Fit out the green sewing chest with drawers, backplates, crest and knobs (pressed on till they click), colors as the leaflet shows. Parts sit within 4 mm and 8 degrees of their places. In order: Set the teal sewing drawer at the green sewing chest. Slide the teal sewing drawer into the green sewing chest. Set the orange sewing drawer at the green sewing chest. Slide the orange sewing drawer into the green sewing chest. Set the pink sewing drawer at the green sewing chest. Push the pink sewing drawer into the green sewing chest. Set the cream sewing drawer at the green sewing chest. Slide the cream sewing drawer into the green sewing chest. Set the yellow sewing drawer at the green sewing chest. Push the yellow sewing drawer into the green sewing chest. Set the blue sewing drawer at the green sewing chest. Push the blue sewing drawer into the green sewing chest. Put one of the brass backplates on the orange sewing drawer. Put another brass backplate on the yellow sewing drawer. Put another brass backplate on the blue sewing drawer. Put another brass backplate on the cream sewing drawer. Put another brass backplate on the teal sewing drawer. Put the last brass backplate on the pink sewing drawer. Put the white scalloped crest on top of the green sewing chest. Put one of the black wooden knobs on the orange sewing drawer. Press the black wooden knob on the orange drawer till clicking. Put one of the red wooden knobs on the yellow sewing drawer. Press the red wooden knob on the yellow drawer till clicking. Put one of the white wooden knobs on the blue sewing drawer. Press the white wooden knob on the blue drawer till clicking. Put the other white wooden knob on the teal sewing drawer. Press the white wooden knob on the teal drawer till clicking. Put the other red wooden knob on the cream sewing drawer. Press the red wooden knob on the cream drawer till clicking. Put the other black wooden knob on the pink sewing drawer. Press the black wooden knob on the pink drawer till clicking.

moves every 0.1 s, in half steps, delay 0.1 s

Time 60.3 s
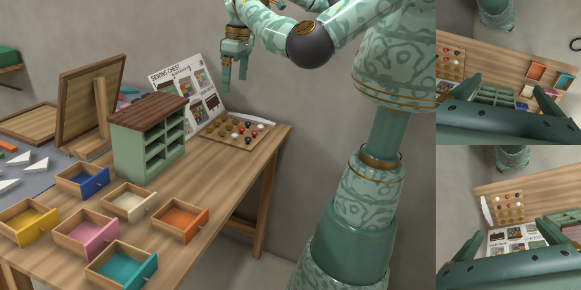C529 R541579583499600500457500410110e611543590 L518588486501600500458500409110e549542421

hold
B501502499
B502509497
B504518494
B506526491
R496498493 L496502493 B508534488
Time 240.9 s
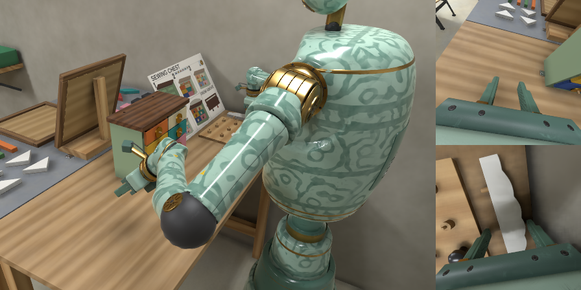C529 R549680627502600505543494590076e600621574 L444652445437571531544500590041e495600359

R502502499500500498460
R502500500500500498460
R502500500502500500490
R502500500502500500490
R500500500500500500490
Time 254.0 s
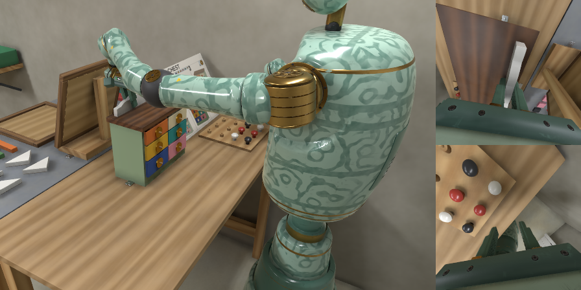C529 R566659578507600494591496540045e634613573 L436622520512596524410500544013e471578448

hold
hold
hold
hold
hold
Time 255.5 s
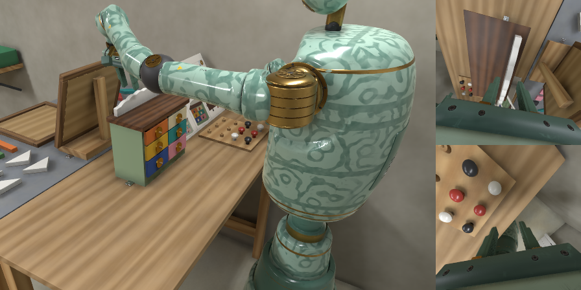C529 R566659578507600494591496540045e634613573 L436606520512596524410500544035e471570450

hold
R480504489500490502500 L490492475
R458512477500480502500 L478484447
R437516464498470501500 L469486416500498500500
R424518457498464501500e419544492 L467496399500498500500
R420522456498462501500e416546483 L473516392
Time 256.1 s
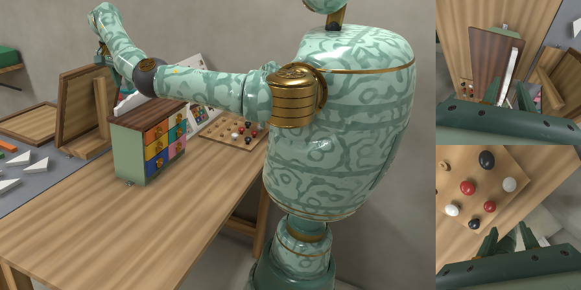C529 R556662573507600493584498555045e622619572 L431604507511596524410500543035e465572436

R426522459498464501500e421540478 L481536394
R444518470498470501500e441524488 L491554401
R462516480497478503500e464510497 L498568409
R482510489500488502500e484502500 L502580418498502500500
R495502497500496502500 L505584423
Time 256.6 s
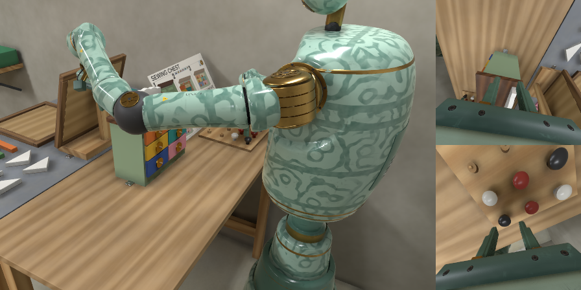C529 R541667565508599493566500575045e608625570 L427616481511596524410499543035e464584411

L506590425499502498500
L504590427
L499588430
L494584431
L494568443
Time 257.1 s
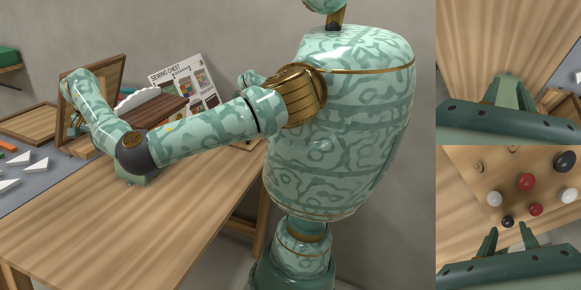C529 R540667565508599493565500576045e608625570 L428640462512597523410501544035e470596395

L494546457
L496524476
hold
hold
hold
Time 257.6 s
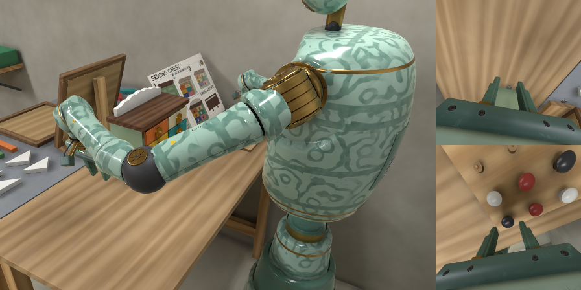C529 R541667565508599493565500576045e608625570 L426648455512597523410501544035e472598392

hold
R502518499
R502536499
R500540498500502500500
R500532498
R500520498
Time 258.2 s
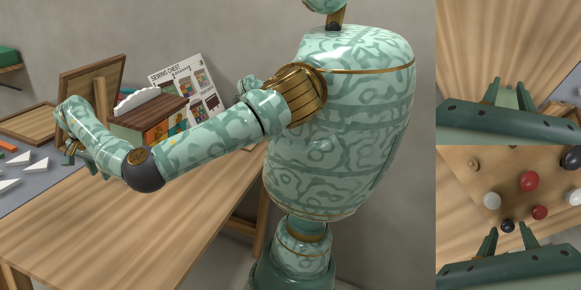C529 R541674565508599493566500575045e608629565 L426648455512597523410501544035e472598392

hold
hold
hold
R502498500500500502460
R502498500500500502460
R500500500500500500466
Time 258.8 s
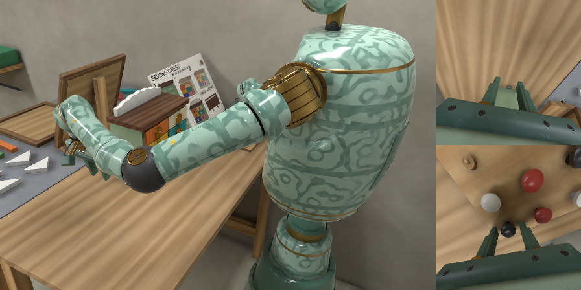C529 R541675565507600493566501575028e609629565 L426648455512597523410501544035e472598392

hold
hold
hold
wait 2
R500486500
R500472498501500502500
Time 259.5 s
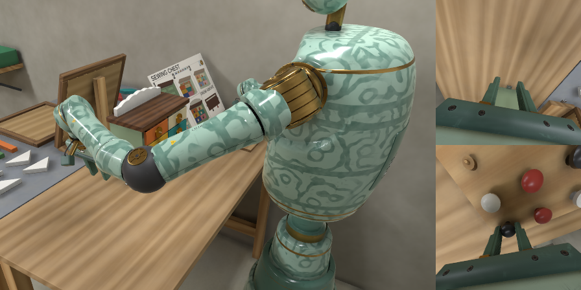C529 R541675565507600493566500575027e609629565 L426648455512597523410501544035e472598392

R493466494504500509500e507496504
R483466486508500518500e511506490
R470464472512498526500e507516479
R457462458515496532500e499524469 L500500498
R445464447517496533500e489530460
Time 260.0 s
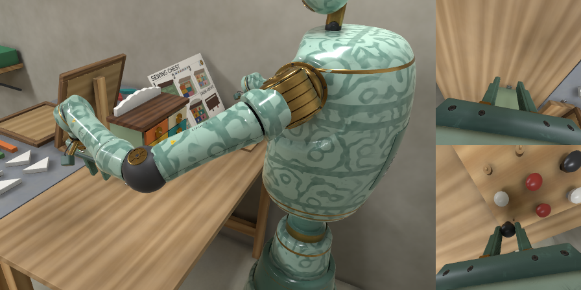C529 R536666561492600500565505576027e610631562 L426648455512597523410501544035e472599392

R437464437519496533500e479532453
R433464430520496534500e471530450
R429464427520494536500e467528451
R427466426518494535500e462524455
R426466424519494533500e456518460
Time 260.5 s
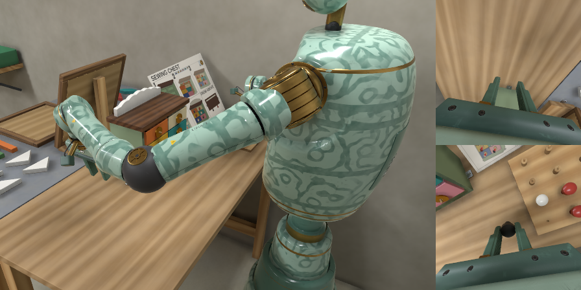C529 R518656543462591516559511580027e601638550 L426649454512597523410501544035e472599392

R426466424520494534500e453510466
R426468424520494534500
R425470422520494534500
R426470424520494534500
R427470426522494534500
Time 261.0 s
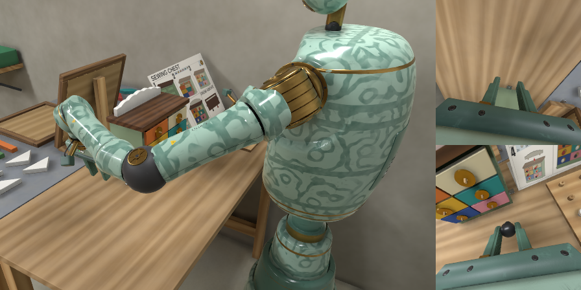C529 R498648523436571529552512584027e587640541 L426648454512597523410501544035e472598392

R428470431523494532500
R431472436521494532500
R433474438523494532500
R439476446523496532500
R444478453523496530500
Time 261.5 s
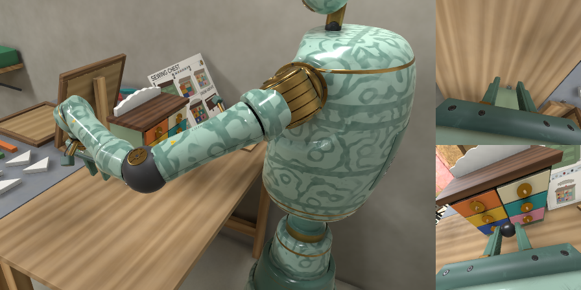C529 R480640506418542538546508589027e571637534 L426648454512597523410501544035e472598392

R449480465523498530500
R456484477524500529500
R468488488521500524500
R479494495515500516500
R492496500508500508500
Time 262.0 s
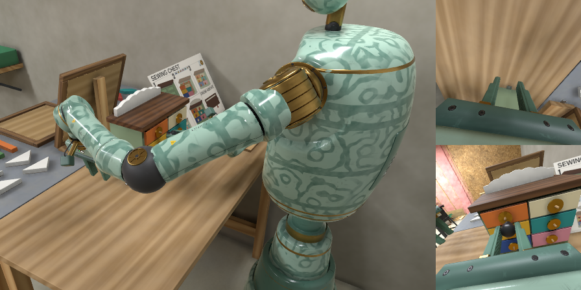C529 R468635498411513543544501590027e562633531 L426649454512597523410501544035e472598392

hold
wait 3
R500500500
hold
hold
R491502504
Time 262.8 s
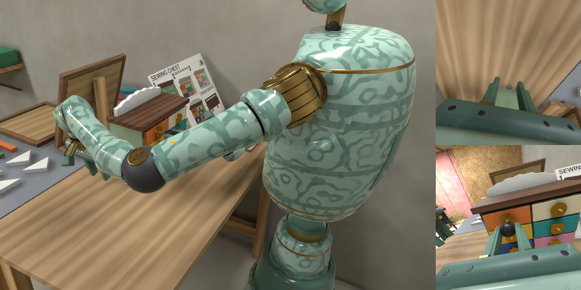C529 R468635498411510544544500590027e562633531 L426649454512597523410501544035e472598392

R484504506
R486502505
R493500504
R495500503
R495500503
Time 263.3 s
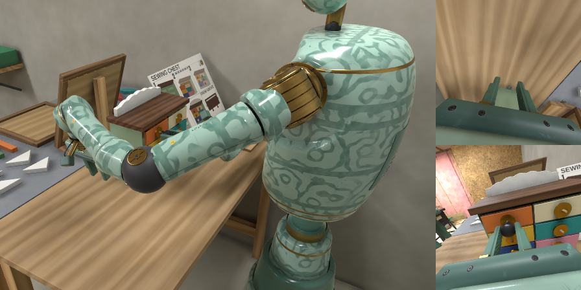C529 R465636500411510544544500590027e560632531 L426649454512597523410501544035e472598392

R493500502
R493500504
R495500503
hold
hold
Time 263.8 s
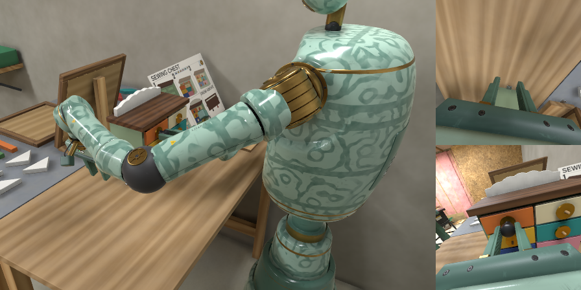C529 R463636500411510544544500590027e560631531 L426648454512597523410501544035e472598392

R495500503
R493500504
R495500505
R498500501500500500510
R500500502500500500508
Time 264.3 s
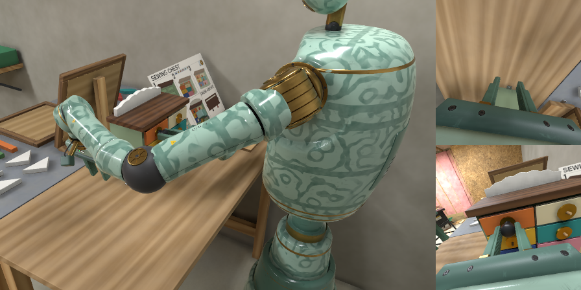C529 R462636501411510544544500590029e559631531 L426648454512597523410500544035e472598392

hold
R500498500
R502498499
R512498493
R521498489498502500500
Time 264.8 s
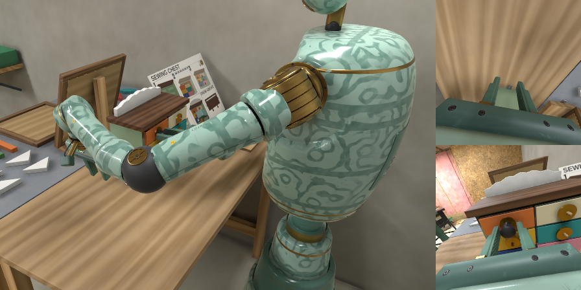C529 R463636501411510544544500590035e559631531 L426649454512597523410501544035e472598392

R526498488
R523498489
R516498494
Re497498505
hold
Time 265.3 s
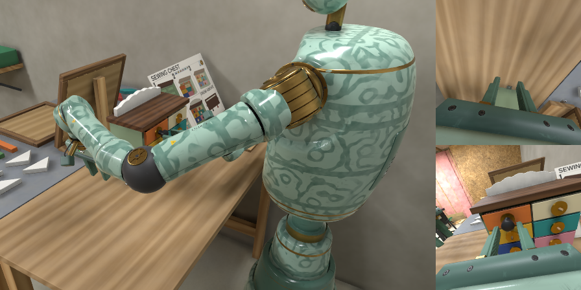C529 R467636498411511544545501589035e562633530 L426649454512597523410501544035e472598392

hold
hold
R500498500500500500480
hold
hold
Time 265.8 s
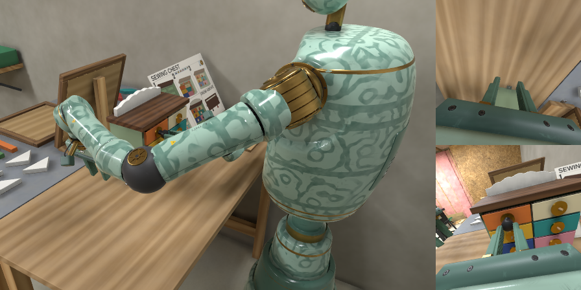C529 R467636498411511544545501589015e561633531 L426648454512597523410501544035e472598392

hold
R500500500
R495500503
R490500506
R485500509
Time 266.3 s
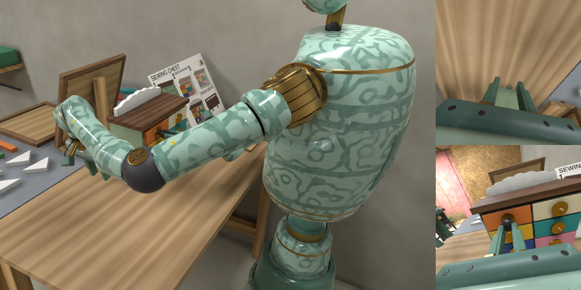C529 R467635499411511544545501590015e561632531 L427648454512597523410500544035e472598392

R483502510
R481502512
R481502512
hold
R483502510
R488502507
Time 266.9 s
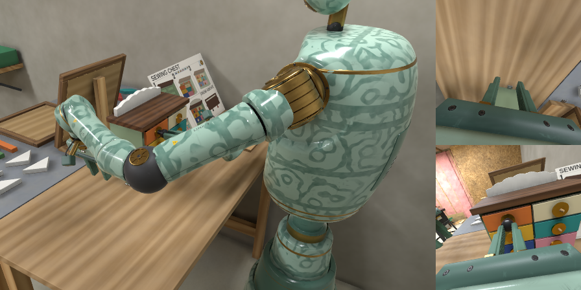C529 R466635499411510544545501590015e560632531 L427648454512597523410500544035e472598392

R490502506500500500520
hold
hold
hold
R500498500
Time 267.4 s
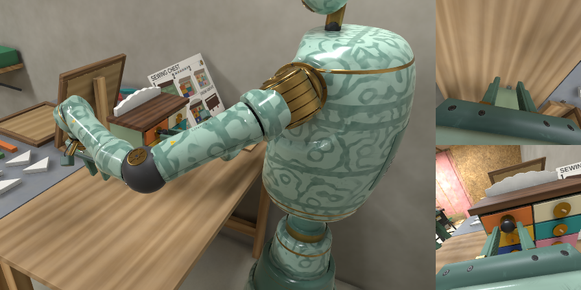C529 R465636500411511544545501589035e560632531 L426649455512597523410501544035e472598392

R493498504
R486500507
R486500507
R493500504
hold
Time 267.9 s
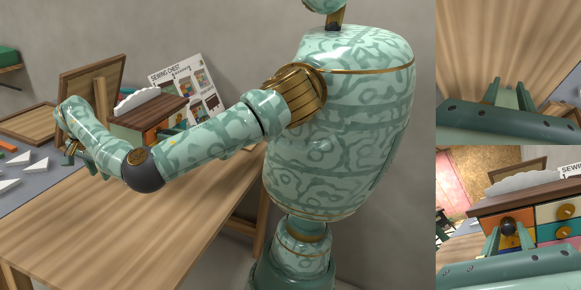C529 R462636501411510544545501589035e558631531 L426649454512597523410501544035e472598392

hold
R500500500500500500464
hold
hold
hold
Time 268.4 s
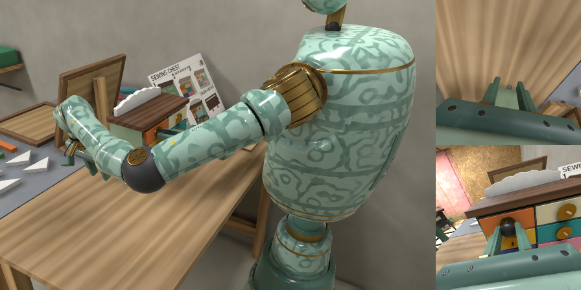C529 R462636501411511544545501589027e558631531 L426648454512597523410501544035e472598392

R502498500
R505498497
R509498496
R512498495
R509500496
hold
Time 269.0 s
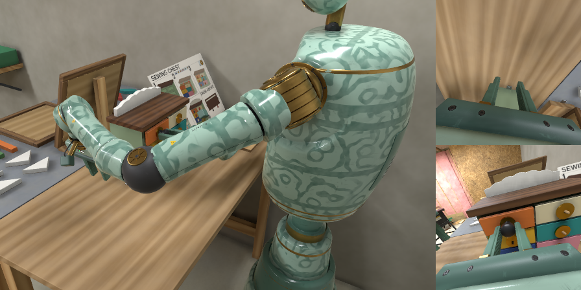C529 R464636500411511544544501590027e560631531 L426648454512597523410501544035e472598392

hold
hold
R495498503
R490498506
R488498507
R490498506
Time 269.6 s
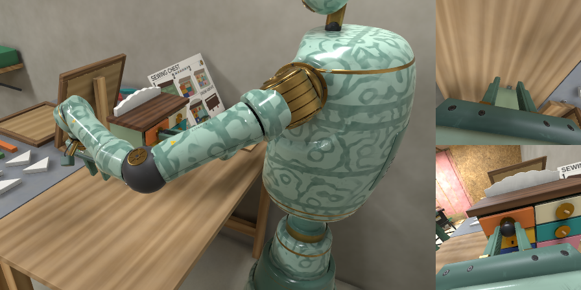C529 R462636501411511544545501590027e559631531 L426649454512597523410501544035e472598392

R495498503
R495498503500500500517
hold
hold
hold
hold
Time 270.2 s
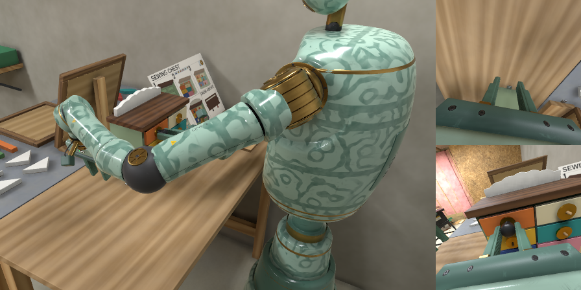C529 R462636501411511544545501590027e558631531 L426648454512597523410500544035e472598392

hold
hold
hold
hold
hold
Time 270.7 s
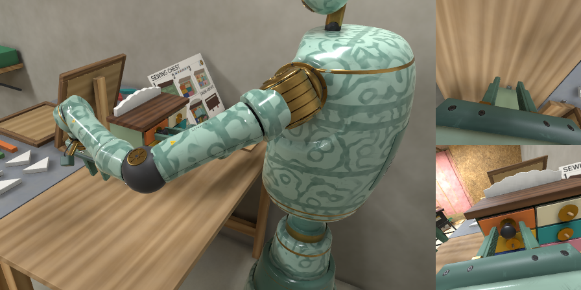C529 R461636501411511544545501590044e558630531 L426648454512597523410501544035e472598392

R523500491
R546502482499500498500
R554504489493502488500
R554508505487504478500
R555516528482504471500
